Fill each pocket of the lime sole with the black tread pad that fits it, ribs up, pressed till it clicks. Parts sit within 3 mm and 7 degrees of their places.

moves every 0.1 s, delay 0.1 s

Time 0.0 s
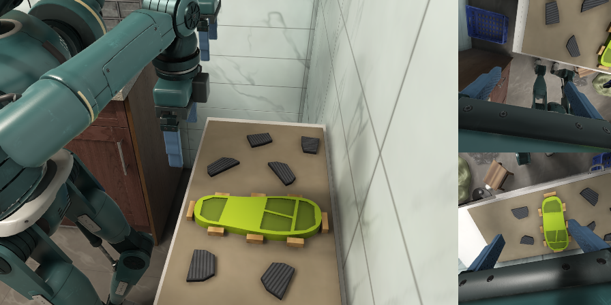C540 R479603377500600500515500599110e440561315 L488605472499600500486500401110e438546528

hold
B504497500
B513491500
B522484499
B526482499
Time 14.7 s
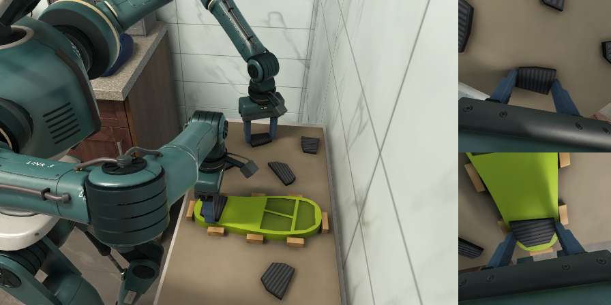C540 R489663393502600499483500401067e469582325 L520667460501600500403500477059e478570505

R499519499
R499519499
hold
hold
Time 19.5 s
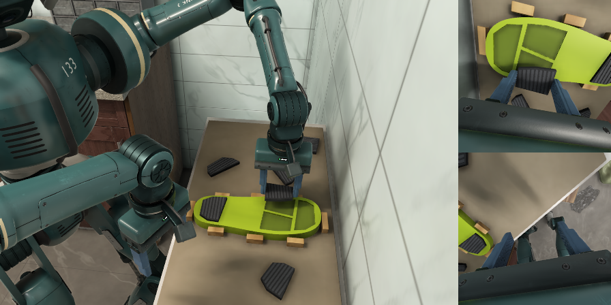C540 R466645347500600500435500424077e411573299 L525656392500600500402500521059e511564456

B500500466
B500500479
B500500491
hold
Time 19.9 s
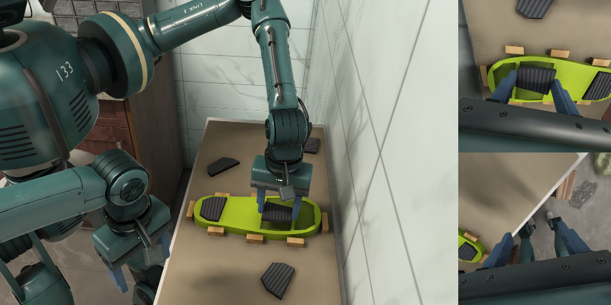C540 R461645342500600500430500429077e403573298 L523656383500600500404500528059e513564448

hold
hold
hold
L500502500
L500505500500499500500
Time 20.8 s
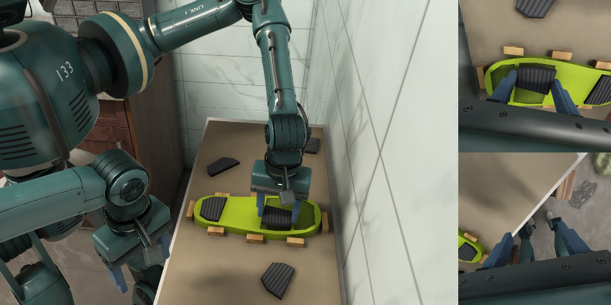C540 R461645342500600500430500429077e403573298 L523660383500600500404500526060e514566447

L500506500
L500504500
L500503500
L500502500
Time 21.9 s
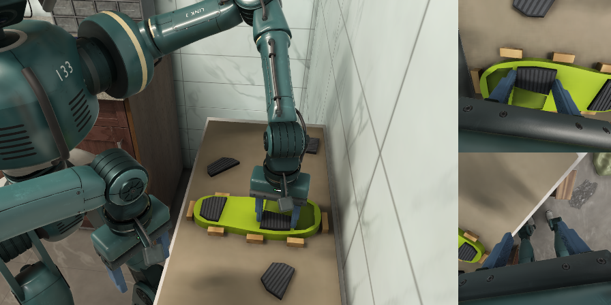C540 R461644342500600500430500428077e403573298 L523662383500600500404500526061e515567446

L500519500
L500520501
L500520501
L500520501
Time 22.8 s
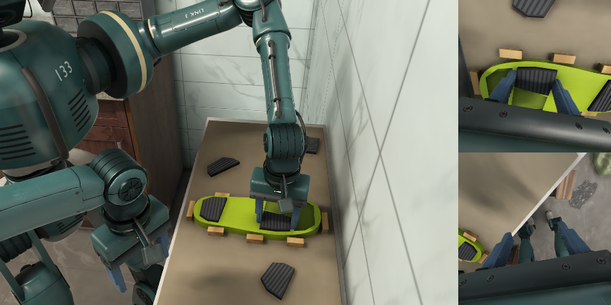C540 R461645342500600500430500429077e403573298 L523663383500600500404500526061e515567445

hold
L498501501
L499500500
L499498500
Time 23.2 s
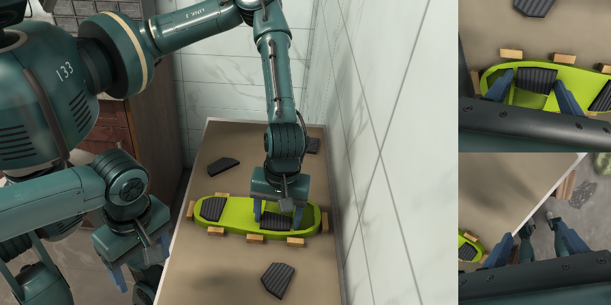C540 R461645342500600500430500429077e403573298 L523663383500600500404500526070e515567446

L500494500
L500488501500499500500
L501483503500498500500
L505485511500493500500
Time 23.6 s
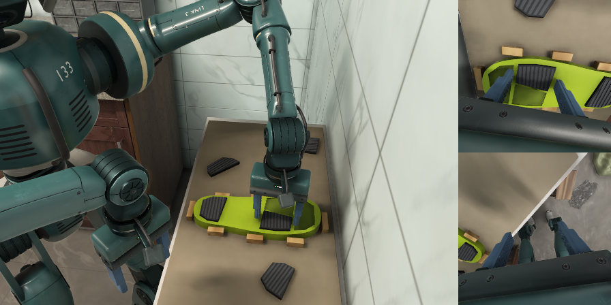C540 R461645342500600500430500429077e403573298 L523658383500600500403500525070e514565448

L509492521500486500514
L514497534499478499500
L519499544499472498500
L521500549499469498500
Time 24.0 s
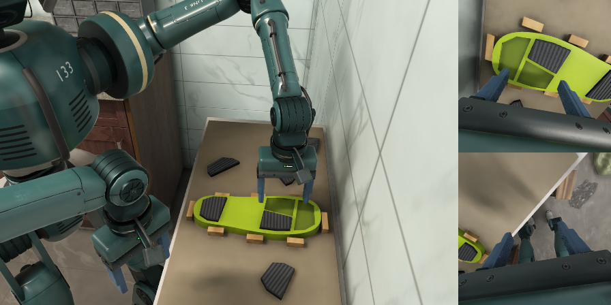C540 R461645342500600500430500429077e403573298 L529655397502600499400502494084e512564462

L522501551499467498500
L523501552499466499500
L523500552499466499500
L523500553498466498500
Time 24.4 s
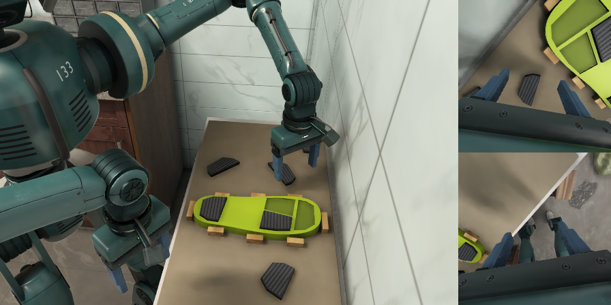C540 R461645342500600500430500429077e403573298 L538656417504600498413503451084e508568477

L522500552498467498500
L519501546498470499500e482530534
L517501538499475499500e486512520
L516501535499477499500e488497512
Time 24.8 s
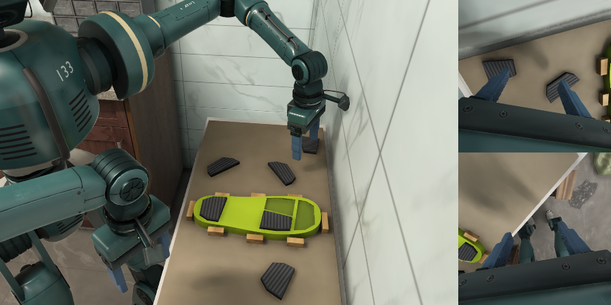C540 R461645342500600500430500429077e403573298 L548656439507600497449501414084e499581497

L515502535499478499500e490491508
L512506531499481499500
L508508519499488499500
L504508509500495500500
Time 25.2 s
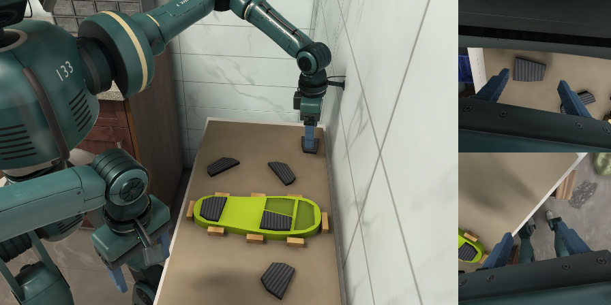C540 R461645342500600500430500429077e403573298 L554658451510600497475500403084e496577500

L501505503
L500503500500500500500
hold
hold
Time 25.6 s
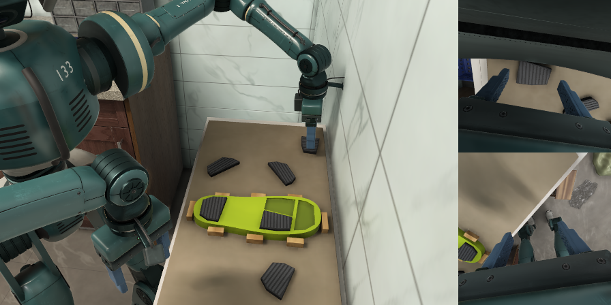C540 R461645342500600500430500429077e403573298 L554660452509600497476500403084e496578500

L500500500
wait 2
L500503500500500500493
L500507501
L499512501
L499516501500501500497
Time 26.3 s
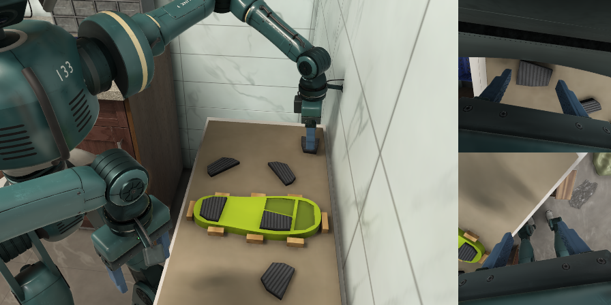C540 R461645342500600500430500429077e403573298 L554663452509600497476500403077e496580500

L499513500
L500507500
hold
hold
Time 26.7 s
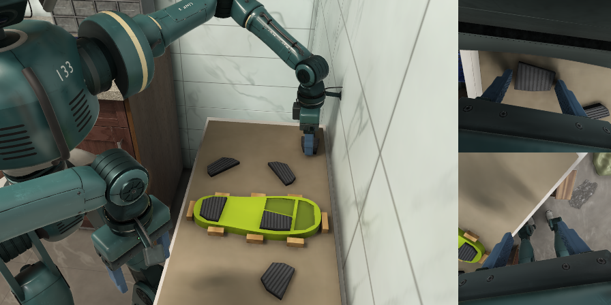C540 R461645342500600500430500429077e403573298 L554666453509600497475500403074e497582500

L500500500500500500493
hold
L500500500500500500493
hold
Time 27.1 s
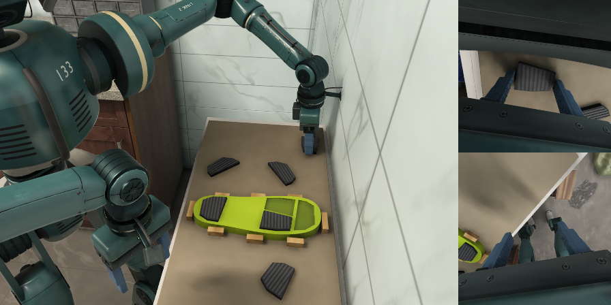C540 R461645342500600500430500429077e403573298 L554666453509600497475500403063e497582500

L500500500500500500493
hold
hold
L500500500500500500493
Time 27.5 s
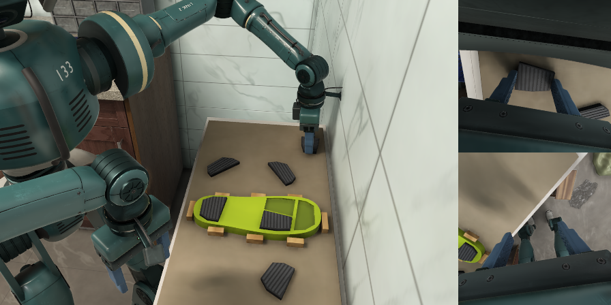C540 R461645342500600500430500429077e403573298 L554666453509600497475500403059e497582500

L500500500500500500493
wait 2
L500496500
L500490500
L500479500
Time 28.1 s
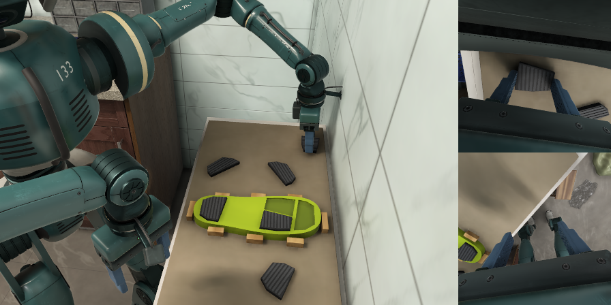C540 R461645342500600500430500429077e403573298 L554665453509600497475500403059e497582500

L499471499
L497473495500504500500
L495479489500509500500
L490489477501518501500
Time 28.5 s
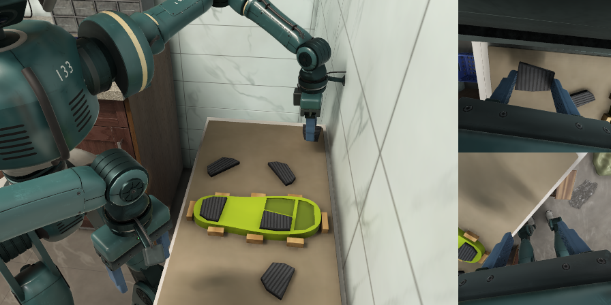C540 R461645342500600500430500429077e403573298 L553654451509600497471500404059e495575500

L485496465501527501500e509518497
L483500463501529501500e511515493
L483500464501529501500e512496486
L483500462501530501500e514479477
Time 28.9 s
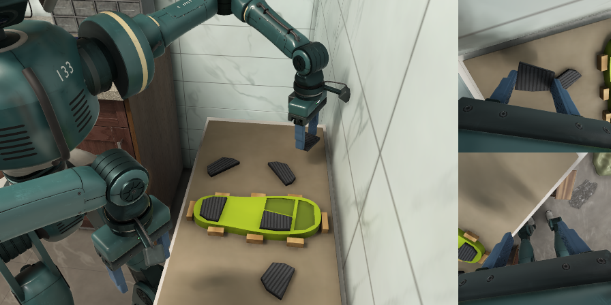C540 R461645342500600500430500429077e403573298 L545652435506600496432501427059e499578496

L480499455500534501500e516474470
L477500449499538501500e517477465
L477500448498540500500
L478500450498539500500
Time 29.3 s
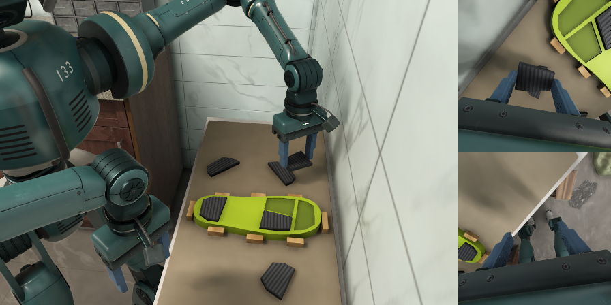C540 R461645342500600500430500429077e403573298 L535652414502600493403500475059e506568481

L479501453498536500500e512486462
L482502459498532500500e509488466
L487504471498522500500
L493505483498513500500
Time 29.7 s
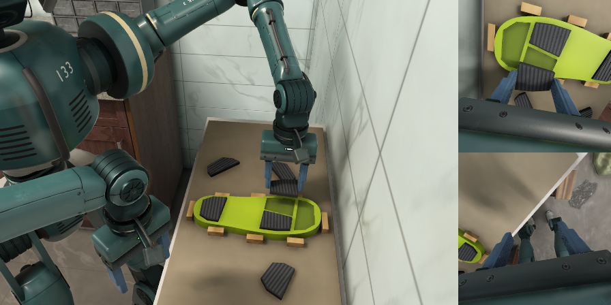C540 R461645342500600500430500429077e403573298 L527654397498600491402500522059e511564466

L498505493499506500500
L500503499
hold
hold
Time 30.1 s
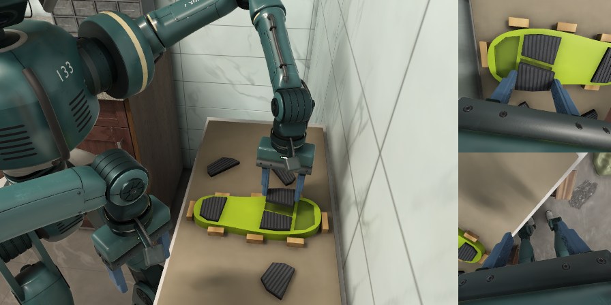C540 R461645342500600500430500428077e403573298 L526655395497600491404500527059e511564464

L500500500
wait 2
L501502500
L501505501
L500509501
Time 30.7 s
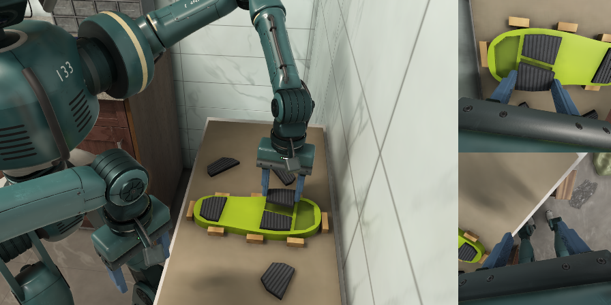C540 R461645342500600500430500429077e403573298 L526656395497600491404500527059e512564464

L500512500
L500511500
L500507500
L500506500
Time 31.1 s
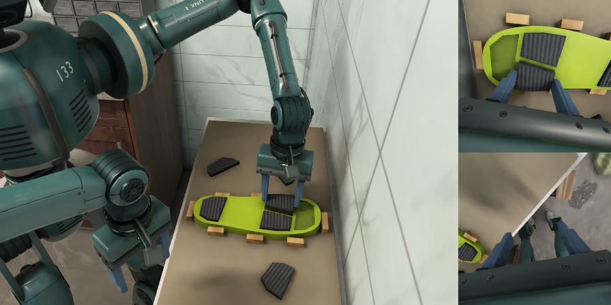C540 R461645342500600500430500429077e403573298 L526661395497600491404500527060e512566462

L500505500
L500503500
L500502500
hold
hold
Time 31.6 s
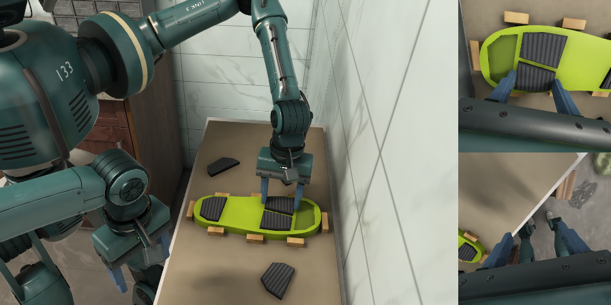C540 R461645342500600500430500429077e403573298 L526662395497600491404500527061e513566462

hold
L500504500
L500507500
L500511500
L500515500
L500518501
L500519501
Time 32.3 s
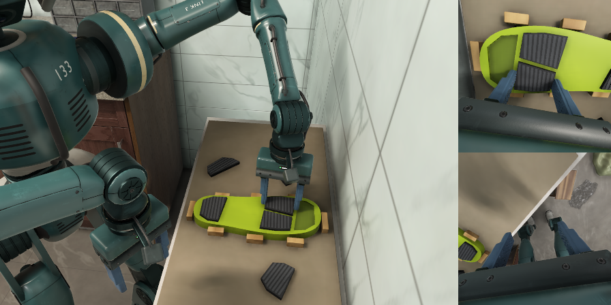C540 R460644342500600500430500428077e403573298 L526662395498599490404500527061e513567461

hold
L500517501
hold
hold
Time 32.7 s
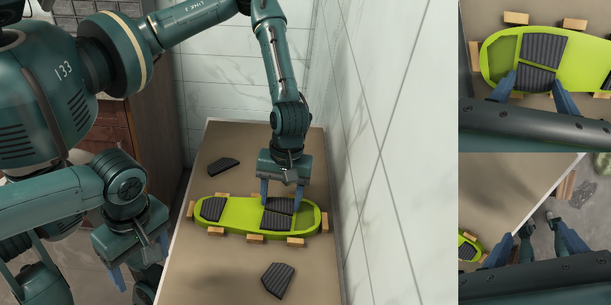C540 R460645342500600500430500428077e403573298 L526663395497599490404500527061e513567461

L500509501
L500502501500500500510
L500500501500500500509
hold
hold
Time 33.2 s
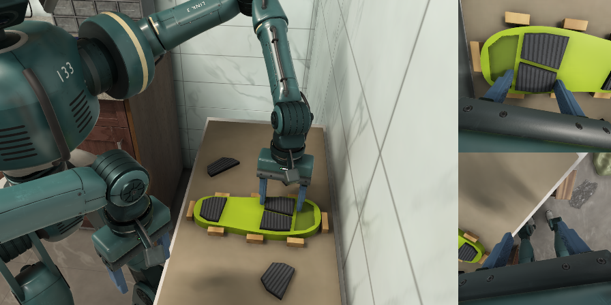C540 R461645342500600500430500429077e403573298 L526663395497599490404500527070e513567462

L500500500
L500498500
L500494500
L500488501
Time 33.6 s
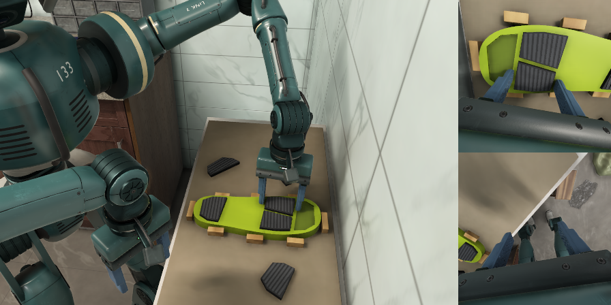C540 R461645342500600500430500429077e403573298 L526662395497599490404500527070e513567462

L498483502501498500500
L491486509503493502500
L484492518505487503535
L475497529508479505500
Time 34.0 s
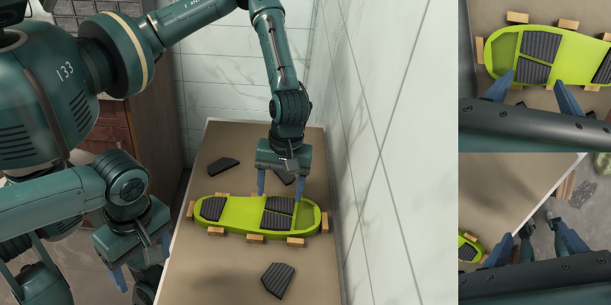C540 R461645342500600500430500429077e403573298 L523656398496600493402498519071e510563467

L467499538511473506500
L462500542513470505500
L460500544514468504500
L461501544515468504500e487490517
